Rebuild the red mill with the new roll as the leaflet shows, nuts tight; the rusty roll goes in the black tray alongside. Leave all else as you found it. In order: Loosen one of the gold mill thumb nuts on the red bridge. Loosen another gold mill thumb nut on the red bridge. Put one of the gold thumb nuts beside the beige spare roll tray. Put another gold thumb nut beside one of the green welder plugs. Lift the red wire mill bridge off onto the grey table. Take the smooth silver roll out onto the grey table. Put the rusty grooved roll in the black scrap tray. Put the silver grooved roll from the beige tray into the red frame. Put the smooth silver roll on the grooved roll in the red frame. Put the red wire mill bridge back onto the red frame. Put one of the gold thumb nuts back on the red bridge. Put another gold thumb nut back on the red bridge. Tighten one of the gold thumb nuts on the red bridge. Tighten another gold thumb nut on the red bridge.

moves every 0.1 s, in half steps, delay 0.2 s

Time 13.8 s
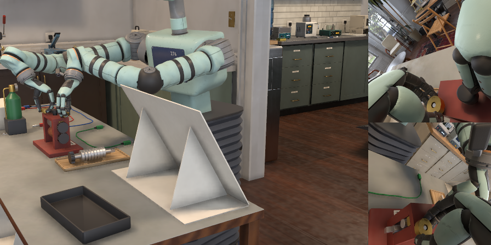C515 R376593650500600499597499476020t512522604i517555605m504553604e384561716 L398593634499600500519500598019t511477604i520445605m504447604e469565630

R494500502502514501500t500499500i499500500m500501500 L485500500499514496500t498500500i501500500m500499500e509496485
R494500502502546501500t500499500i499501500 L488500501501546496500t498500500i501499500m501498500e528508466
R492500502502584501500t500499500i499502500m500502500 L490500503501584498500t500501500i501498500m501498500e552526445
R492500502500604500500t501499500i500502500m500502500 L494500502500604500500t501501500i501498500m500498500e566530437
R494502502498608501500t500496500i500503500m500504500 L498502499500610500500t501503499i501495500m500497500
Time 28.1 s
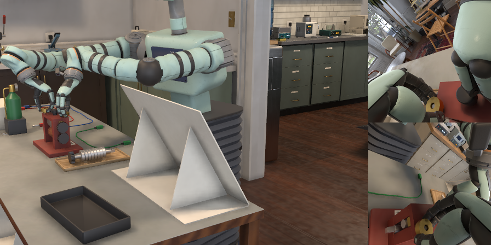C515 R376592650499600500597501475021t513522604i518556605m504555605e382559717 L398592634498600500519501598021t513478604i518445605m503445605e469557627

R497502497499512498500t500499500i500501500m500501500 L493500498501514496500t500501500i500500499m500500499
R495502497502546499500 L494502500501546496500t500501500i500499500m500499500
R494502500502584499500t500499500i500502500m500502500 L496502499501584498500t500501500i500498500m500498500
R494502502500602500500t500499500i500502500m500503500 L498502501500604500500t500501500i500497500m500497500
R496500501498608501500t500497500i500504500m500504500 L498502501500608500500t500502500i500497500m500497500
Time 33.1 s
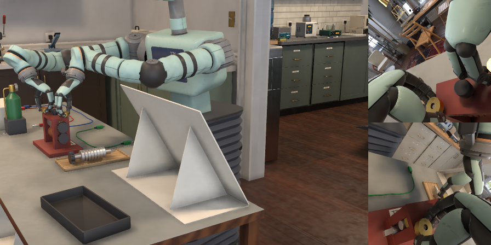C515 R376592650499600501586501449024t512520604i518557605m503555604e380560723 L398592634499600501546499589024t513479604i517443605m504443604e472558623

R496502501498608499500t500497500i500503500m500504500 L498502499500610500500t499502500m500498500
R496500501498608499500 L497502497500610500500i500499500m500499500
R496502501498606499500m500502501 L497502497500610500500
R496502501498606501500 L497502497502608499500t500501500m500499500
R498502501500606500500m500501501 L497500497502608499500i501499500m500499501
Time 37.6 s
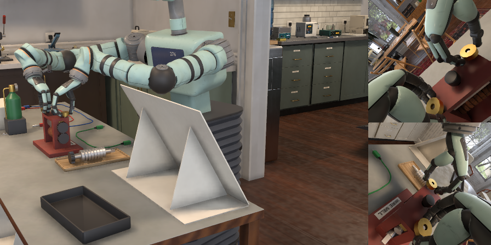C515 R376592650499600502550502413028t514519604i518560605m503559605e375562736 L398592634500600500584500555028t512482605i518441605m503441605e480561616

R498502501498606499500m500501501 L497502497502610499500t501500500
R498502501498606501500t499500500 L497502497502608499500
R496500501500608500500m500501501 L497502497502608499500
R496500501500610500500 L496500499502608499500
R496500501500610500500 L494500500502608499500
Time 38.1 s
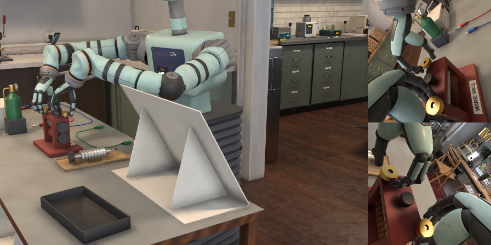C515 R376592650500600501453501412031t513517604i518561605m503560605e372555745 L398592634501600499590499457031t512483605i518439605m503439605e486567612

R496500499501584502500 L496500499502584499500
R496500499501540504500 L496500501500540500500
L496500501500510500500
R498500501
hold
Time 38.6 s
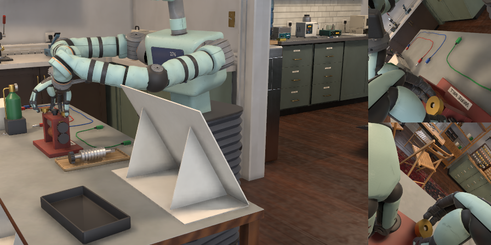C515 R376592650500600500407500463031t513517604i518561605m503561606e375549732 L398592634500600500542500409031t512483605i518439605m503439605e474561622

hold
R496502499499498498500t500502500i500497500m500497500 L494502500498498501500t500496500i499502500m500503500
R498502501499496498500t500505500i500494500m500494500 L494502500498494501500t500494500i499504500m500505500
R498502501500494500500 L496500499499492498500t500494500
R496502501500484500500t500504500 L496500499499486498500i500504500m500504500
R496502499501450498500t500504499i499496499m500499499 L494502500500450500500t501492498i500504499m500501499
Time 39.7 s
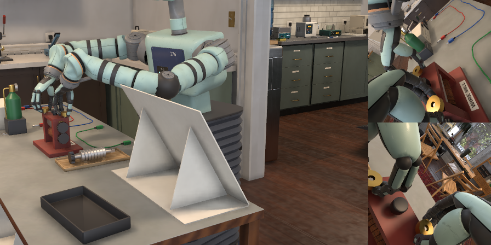C515 R377592650500600502444502417021t514522604i518556605m503555605e373554742 L398592634501600499586498448021t512477604i518443605m503444604e484566614

R493500498499392498500 L494500502500392500500e490480503
R493500498499392498500i498486496m500493498 L492500502500392500500
R496500499499390498500t500519494i498488496m500495498 L492500500500392500500
R496500499499390498500t499516496i498489497m500496499 L492500500499390498500
R495500497499392498500t498512497i499491497m500497499 L492500500499390498500t507479493m500505499
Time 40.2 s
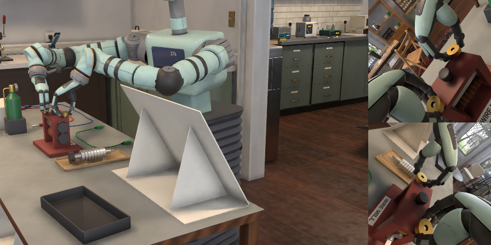C515 R376592650499600502541502409020t514522604i519555605m504554605e374560741 L398592634500600501589499546020t510477604i518444605m504445604e483561613

R497500497500400500500t498509498i499493498 L491500498498400499500i499512496m500504499
R497500497500436500500t498507498i499494498m500498499 L491500498498438499500t508480494i499511497
R495502497500476500500t498507498 L491500498498478499500t508482494i499510497
Ri500495499 Lt508483495i499509498m500503499
R495500497t498511497i500492498m501497499 L491500498t507484495
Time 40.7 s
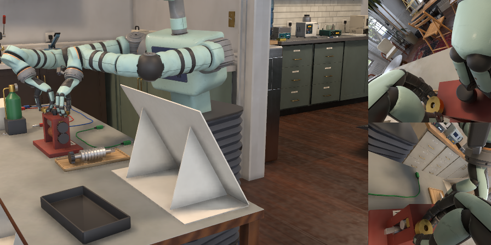C515 R377592650500600499596500473021t514522605i518556605m503555605e381557718 L398592634499600501521499598020t510477604i518444605m503445605e469552626

Rt499517495i500488497m501495499 L494502500500500500500
Ri499488496m501495498
Rt499518495i499487496m500494498
hold
Rt499515496i499489497m500495499 Lt505487496i499508497m501502499
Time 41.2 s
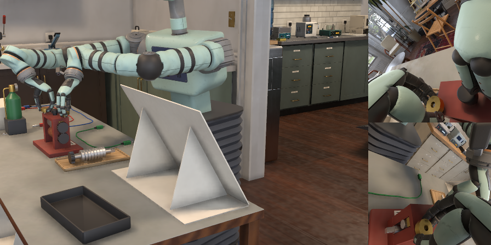C515 R376592650499600500597501475021t514522604i518556605m504554605e382556718 L398592634498600501519500598021t512477604i518443605m503445605e469552626

R495502497500504500500t499506498i500496499m500498499 L491502498499504496500t502494499i500504499m500501500
R495502497500512500500t500499500i500501500m501500500 L491500498499512496500t500501500i500499500m500499500
R495502497502546499500t500499500i500501500m500501500 L491500498501546498500t500501500
R493502498502584499500t500499500i500502500m500502500 L494502500501584498500t500501500i500498500m500498500
R494502500500602500500t500498500i500502500m500503500 L496502499499604498500t501501500i500497500m500498500
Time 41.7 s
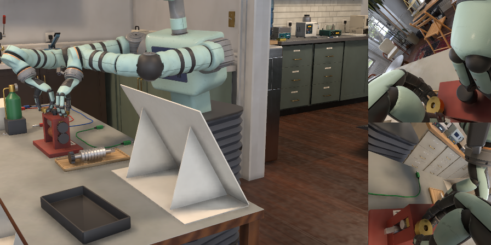C515 R377592650499600500594501467023t514520604i519557606m504555605e381557719 L398592634499600500528500596024t511479604i518442605m503444605e469552626

R497500503498608499500t500497500i500503500m500504500 L498500499499608498500t500502500i500497500m500497500
R497500503498610499500 L499500498500610500500t500502500
R497502503498610499500t500499500m500503500 L498502499500610500500
R498502501498608499500i499501500 L497502497500608500500m500499500
R498502501498606501500 L497502497502608499500
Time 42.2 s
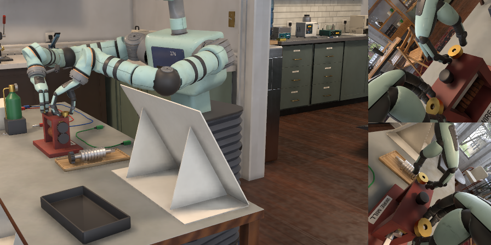C515 R376592650499600502525502403030t513518604i519561606m503559605e373559741 L398592635501600500595499531029t512482605i518439605m503441605e483563613

R496502501498608501500t499500500m500501500 L497502497502610499500m501499500
R496502501498608501500 L495502497502610499500
R496500501500608500500 L496500499502608499500
R496500501501606502500 L496500499502604499500
R496500499501572502500 L496500501500572500500
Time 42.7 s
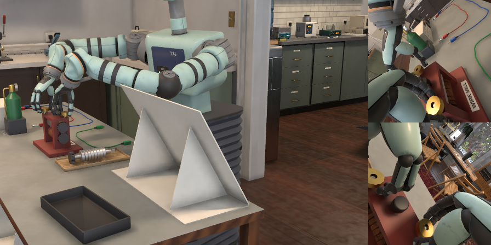C515 R376592650501600501431501428031t513517604i518561606m504561605e372551742 L398592634501600499576499435031t512482605i518439605m503439605e483566614

R496500499501528502500 L496500501500528500500
hold
hold
hold
L496502499500500500500
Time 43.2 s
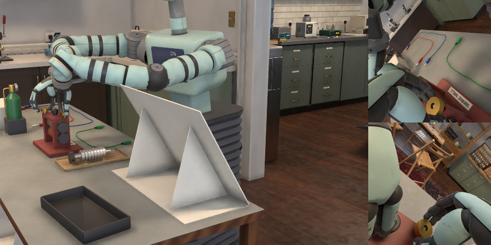C515 R376592650500600500407500463031t513517604i518561606m504561605e375546732 L398592634500600500542500409031t512482605i518439605m504439605e474561622

Rt500505500i500494500m500495500 Lt501495500i500504500m500504500
R498502501500498500500 L494500500500498500500t501494500i500505500
R498500501500494500500t500505500m500495500 L494500500499494498500m500504500
R496500501500492500500t500503499i500497499m500500499 L496502499499492498500t500496499m500501500
R496502501500476500500t501510497i500492497m500498498 L496502499500476500500t501488496i500507498m500502499
R496502499502438499500t501515495i500489496m500496498 L496502499500438500500t502480493i499512496m500505498
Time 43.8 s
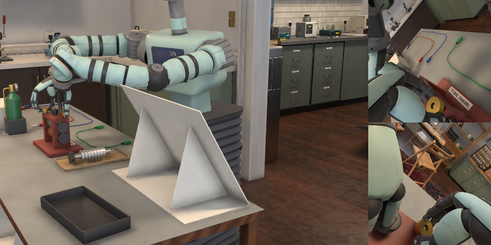C515 R376592650500600500408500461024t513520605i518557606m504557606e375546732 L398592634500600500544500410024t513479605i518443605m504443605e474561622

R496502499501406498500t501516496i500489497 L494502500500406500500t502478493i499513496m500506498
R496500501499392498500t501517495i499488497m500496499 L494500500500394500500i499514496m500507498
R494500502498390499500t502519494i499487496m500495499 L494500500500392500500e547502465
R494502500498390499500t502519494i499485495m500494498 L494500500501392502500t502478492
R493502498498392499500t502520493i499483494m501492497 L494500500502392501500
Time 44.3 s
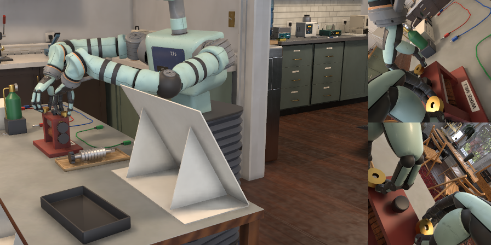C515 R377592650500600502440502420021t513523604i518556605m503556604e372552743 L398592634501600499583499445020t513477604i518444605m503444604e485565613

R495500497499392498500t501521493m501493498 L494502500502392501500
R495500497499392498500 L493502498500392500500
R495500497499392498500 L493500498499392498500t504479493m501505498
R495500497500390500500 L493500498499390498500t504481493i499512496
R497502497500390500500 L493500498499390498500t504482494i499511496m500504498
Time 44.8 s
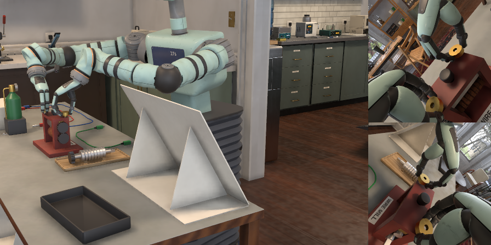C515 R376592650499600501546501411020t514523604i518556605m504555605e374559740 L398592634500600501586500551020t512477604i518444605m503445605e482559613

R497500497500408500500t500520494i499485496m500494498 L493500498498408499500t503483495i499510497m500504499
R497500497500450500500 L493500498498450499500t504480494i499511497
Rt500519494m500495498 Lt504478492i499512496m500505498
Rt500516495i499488496m501496498 Lt505478493
Rt499513496i500490497m501497499 Lt505480493i498511496
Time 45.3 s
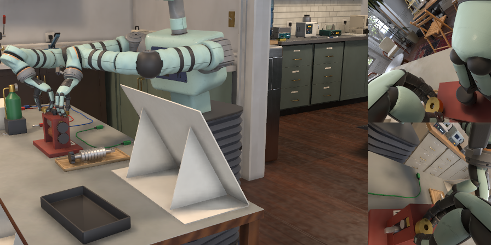C515 R376592650500600499596500473021t514523604i518556605m503555605e381556718 L398592634499600501522499598020t511477604i518445605m503444605e469550626

R497502497500502500500t499508498i500494498m500498499 L495500497499502498500t503488497i499507498m501503499
R497502497500508500500t500502500i500499500m500499500 L495500497499508498500t500498500i500501500m501500500
R496502499502526499500t501500500i499501500m499501500 L496500499499528498500t499500500i501499500m500499500
R496502499502564499500t500499500i499502500m500502500 L496502499501566498500t500501500i501498500m500498500
R496502499500594500500t500499500i500502500m500503500 L496502499501594498500t500501499i500498500m500498500
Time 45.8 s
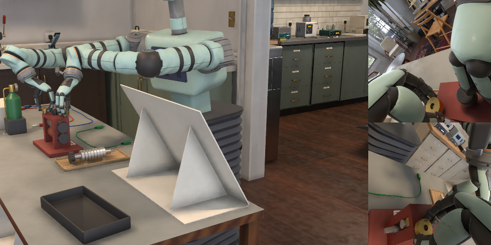C515 R376592650499600500596501473022t513521605i518556605m503555605e381556718 L398592634499600500522500598022t511478604i518444605m503444605e469550626

R494500502498606499500t500498500i500502500m500503500 L498502499500606500500t499502499i500497500m500497500
R496500501498608499500t500497500i500503500m500503500 L498502501500610500500t499502499
R496502501498608499500i500503500 L498500499500610500500
R497502503498608499500m500502500 L498502499502610499500t500501500i500499500
R499502502498608499500 L497502497502608499500m500499500
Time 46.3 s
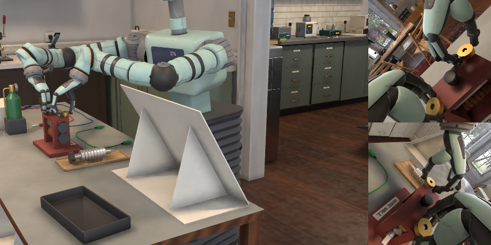C515 R376592650499600502545502411028t513518605i518560606m503559605e374558739 L398592634500600500587500550028t511482604i519441605m503441605e482560614

R498502501498608501500t500501500 L497502497502608499500t501500500i499499500
R496500501500608500500t500501500i500499500 L497502497502610499500t501500500
R496500499500606500500 L496500499502608499500
R496500499500608500500 L496500499502608499500
R496500501501592502500 L496500499502592501500
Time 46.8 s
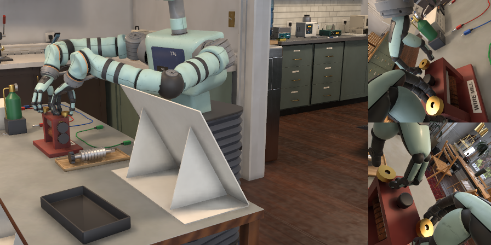C515 R377592650501600501448501415031t513517605i518562606m503560605e372550743 L398592634501600499587499451031t512483604i518440605m503439605e485565613

R496500501501550504500 L494500502501550502500
R496500501
hold
L496500499499500498500
hold
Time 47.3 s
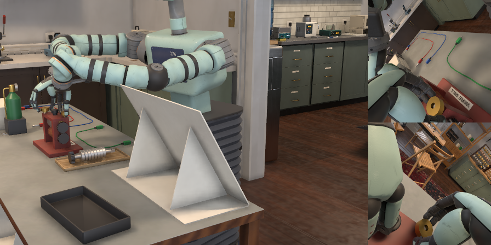C515 R376592650500600500408500462031t513518605i518561606m503561605e375545732 L398592634499600500542500409031t512483604i518439605m503439605e474560622

hold
R498502499500498500500t500505500i500494500m500497501 L496502499500496500500t501497500i500504500m500504500
R498502501500496500500m500496501 L496502499500494500500t501496500
R496502501499494498500t499505500m500496501 L496502499500494500500i500504500m500504500
R496502499499484498500t500505499i500495499m500499499 L496502499500486500500t500497500i500499500m500503500
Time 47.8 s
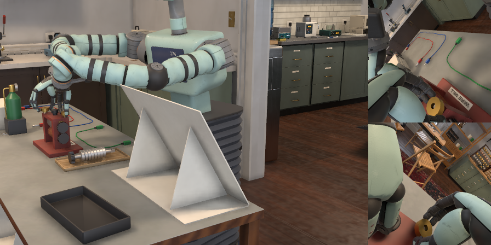C515 R376592650500600500408500461029t513519605i518560606m503560605e375545732 L398592634500600500542500409030t512482604i518440605m503440605e474560622

R496502499500450500500t501513496i499490497m500498498 L494502500499448498500t500499500i500502500m501500500
R498502499500412500500t502521493i499485495m500495498 L496502499499412498500t501490498i500507498m500502499
R496502501499396498500t502522492m500495498 L496500501500396500500t502482495i500513496m500505498
R494502502499392498500t501523492i500483494m501494498 L496500501501392502500t503480494i499514496m500506498e555506459
R494500500500392500500 L496500499502392501500t503479493i499515495m500507498
